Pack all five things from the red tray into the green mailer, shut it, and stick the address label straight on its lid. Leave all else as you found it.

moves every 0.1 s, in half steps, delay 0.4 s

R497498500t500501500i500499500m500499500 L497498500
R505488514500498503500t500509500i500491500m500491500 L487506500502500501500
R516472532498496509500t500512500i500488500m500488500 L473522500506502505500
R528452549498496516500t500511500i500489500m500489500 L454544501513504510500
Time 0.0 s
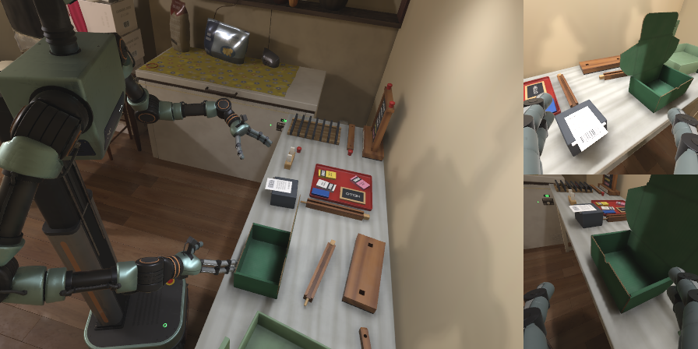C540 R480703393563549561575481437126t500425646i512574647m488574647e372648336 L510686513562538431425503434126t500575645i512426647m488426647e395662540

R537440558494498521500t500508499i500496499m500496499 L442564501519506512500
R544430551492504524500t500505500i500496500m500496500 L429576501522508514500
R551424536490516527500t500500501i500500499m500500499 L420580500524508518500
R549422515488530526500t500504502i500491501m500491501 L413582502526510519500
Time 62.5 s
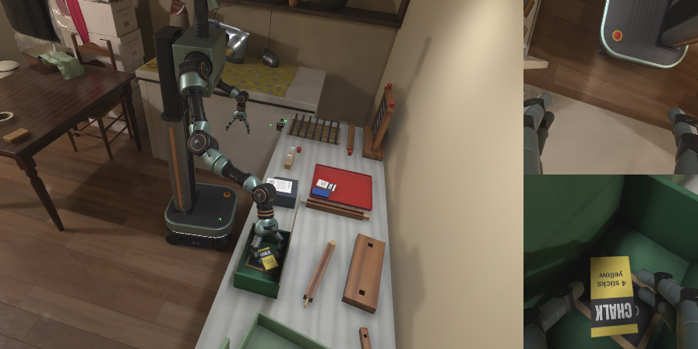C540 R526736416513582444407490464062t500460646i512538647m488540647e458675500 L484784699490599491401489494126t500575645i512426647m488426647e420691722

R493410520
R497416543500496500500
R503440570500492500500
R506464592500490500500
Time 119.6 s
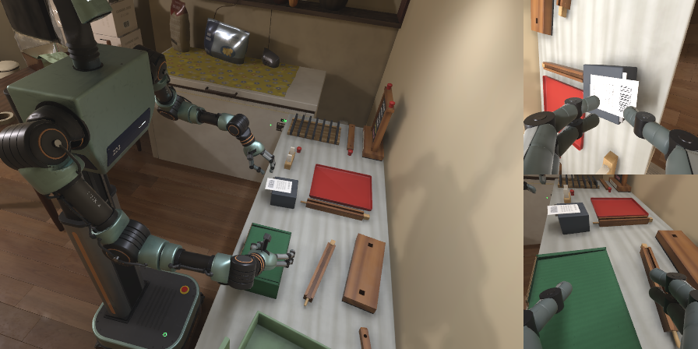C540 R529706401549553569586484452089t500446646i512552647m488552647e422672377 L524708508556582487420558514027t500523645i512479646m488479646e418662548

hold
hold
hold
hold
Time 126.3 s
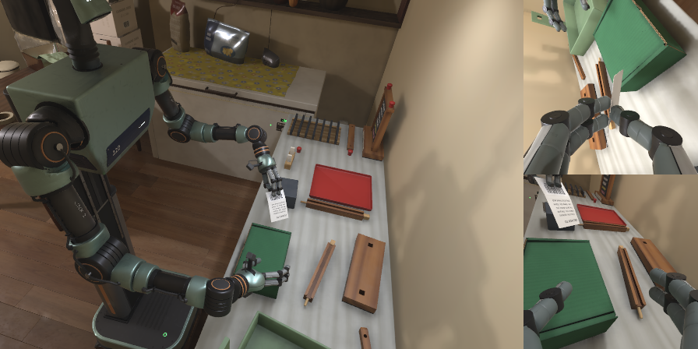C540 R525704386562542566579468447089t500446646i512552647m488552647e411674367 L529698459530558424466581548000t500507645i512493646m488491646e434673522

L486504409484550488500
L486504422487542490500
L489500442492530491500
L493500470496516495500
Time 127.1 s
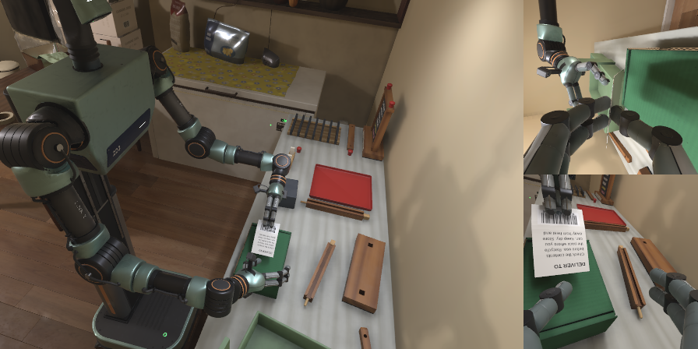C540 R525704385562542566579469447089t500446646i512552647m488552647e411674367 L523700423480538410511593536000t500507645i512493646m488491646e457667492

hold
R500498500 L500498503
hold
hold
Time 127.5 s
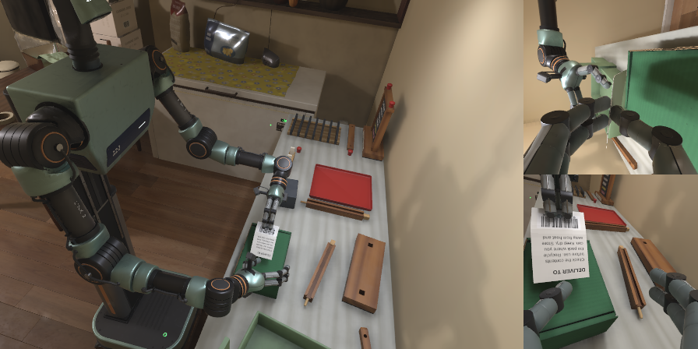C540 R524704385562542566579468447089t500446646i512552647m488552647e411674367 L522700422478537410513593535000t500507645i512493646m488491646e458666491

hold
Rt500502500i500499500m500498500 L497518500
Rt500506500i500496500m500495500 L497536500500502497500
R499498502t500502500i500499500m500498500 L497542500
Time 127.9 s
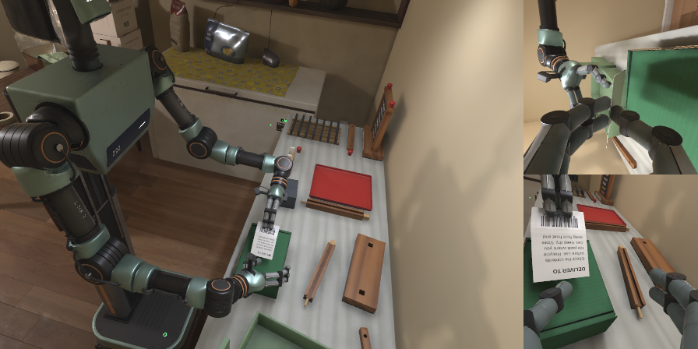C540 R525704385562542566579468447089t500446646i512552647m488552647e411674367 L523700422478537410513593535000t500507645i512493646m488491646e458666491

Rt500505500i500496500m500496500 L497542500500502497500
Rt500498500i500501500m500502500 L498534503
R499500504 L499524504504500498500i500501500m500502499
R502508521 L500522510511500496500
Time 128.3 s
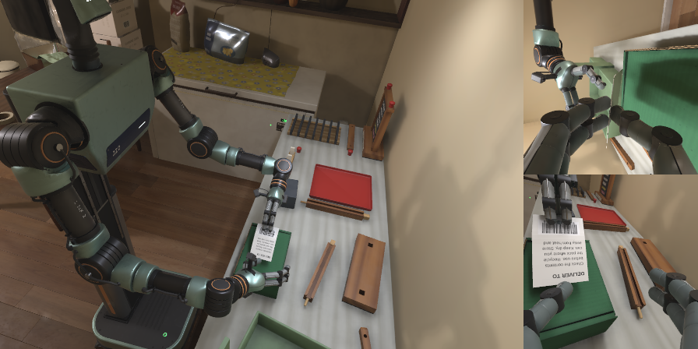C540 R525704385562542566579468447086t500448646i512551647m488551647e411674367 L522704422478537410514593535000t500507645i512493646m488491646e459665491

R505518539m500501500 L502522511519500494500
R509526554 L502524511528498493500
R513528560500498500500 L500522507532498491500
R513530562 L499520504534498491500
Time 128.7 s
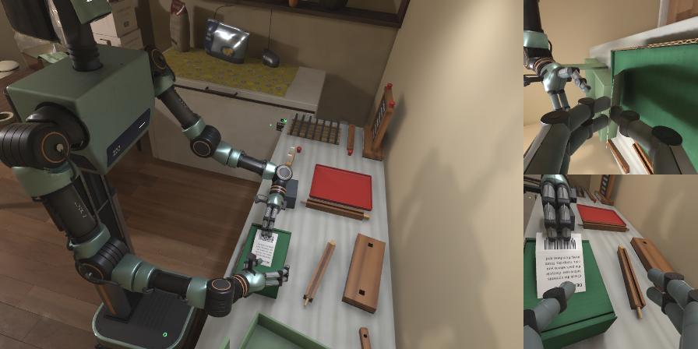C540 R525704386562542566579468447084t500449646i512550647m488550647e411674367 L523711423477538410515592535000t500507645i512493646m488491646e461664490

R509528557 L499514502532498491500
R508530546 L497508500521498496500
R506530529 L497502500507500498500
R502526514
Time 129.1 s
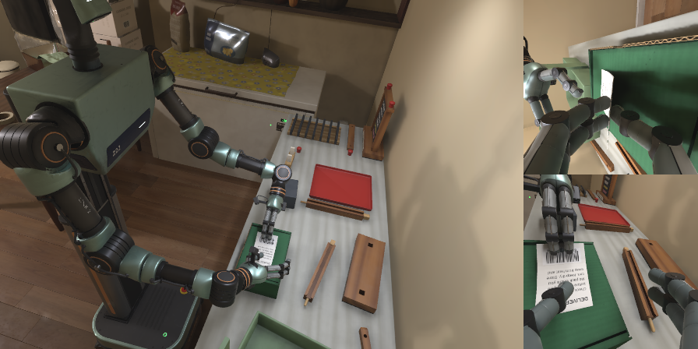C540 R527710396561542567579469447085t500448646i512551647m488551647e414674375 L523717425480555419519584551000t500507645i512492647m488492646e459665489

R500518500
R494510485
R490506470
R488506463
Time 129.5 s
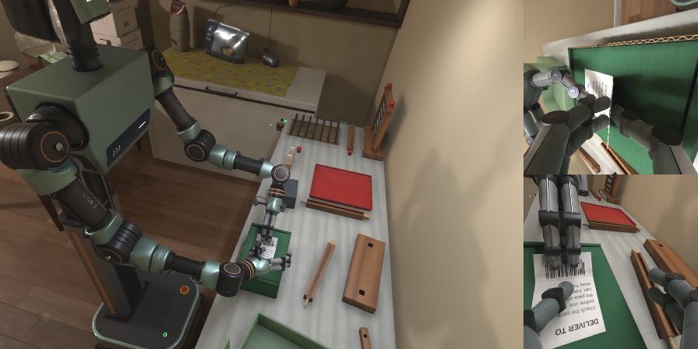C540 R529717405561542567579469448085t500448646i512551647m488551647e417674381 L523720425483567428522574564000t500507645i512492647m488492646e457666486

R486506462t500499500 Lm500501500
R486506462
R487506465
R489510474
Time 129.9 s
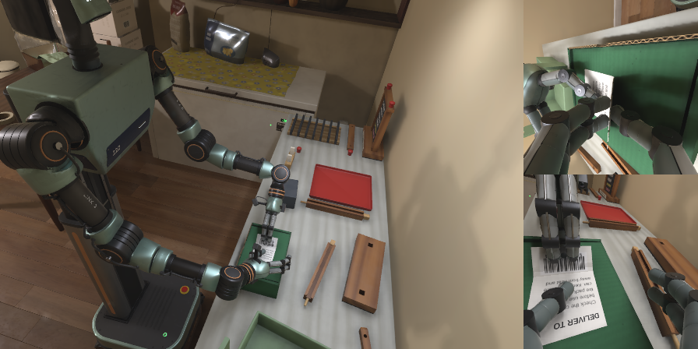C540 R529719403561541567579469447085t500449646i512551647m488551647e418673379 L523720425483567427522574563000t500507645i512492647m488492646e457666486

R492514484t500498500
R494516491
hold
hold
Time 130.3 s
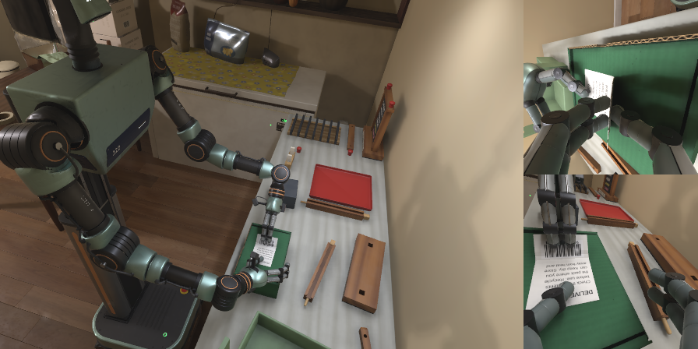C540 R527719396561541568579469447085t500449646i512551647m488551647e417674374 L523720425483567427522574563000t500507645i512492647m488492646e457666486

R493520492 L500496500
R493524492t500497500 L500494500t500499500i500501500m500501500
L498494499t500501500i500499500m500499500
L500494500t500502500i500497500m500497500
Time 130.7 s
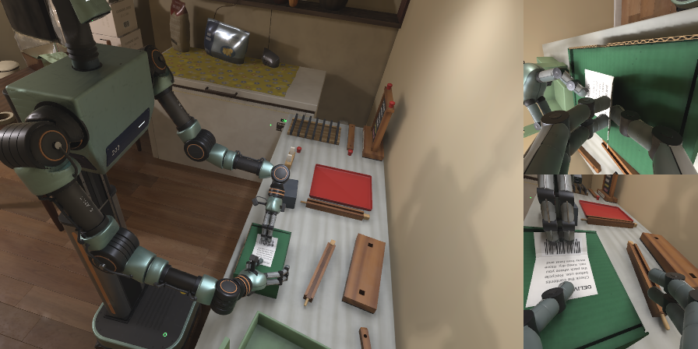C540 R527719395561540568579471446085t500449646i512551647m488551647e417673373 L523720425483567427522574563000t500507645i512492647m488492646e457666486

L500494500t500503499i500496500m500496500
Rt500496500 L500494500503500500500t500504499i500495500m500495500
L500494507509506492500t500509499i500492500m500492500
L502494514516512485500t500509499m500494501
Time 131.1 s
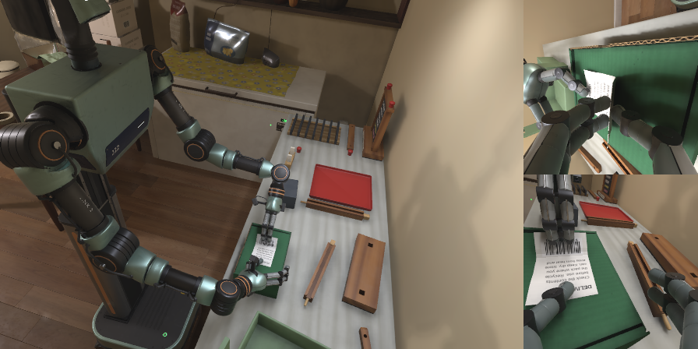C540 R527719395561540569579472446085t500449646i512551647m488551647e418673373 L523719425483567427522574563000t500508646i512492647m488492646e457666486

Rt500496500 L502496521523516480500t500506498
L504494528524516478500
L506494532524516478500m500499500
L506494532521514478500
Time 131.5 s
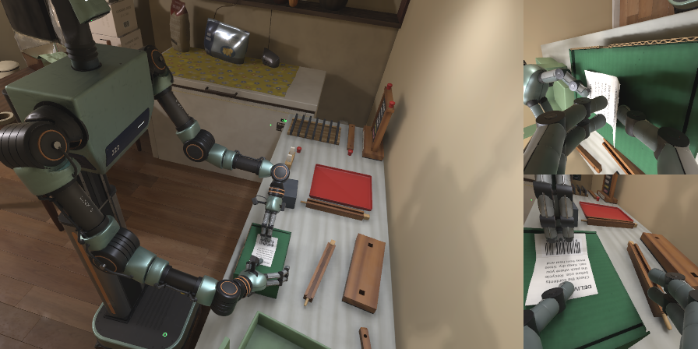C540 R527719395561540569579472446085t500449646i512551647m488551647e418673373 L523719425484569429525572565012t500516646i512487647m488487646e457666486

Rt500496499 L506494525515508486500t500501499
R492522494 Lt500500499
L500498503t500498501
hold
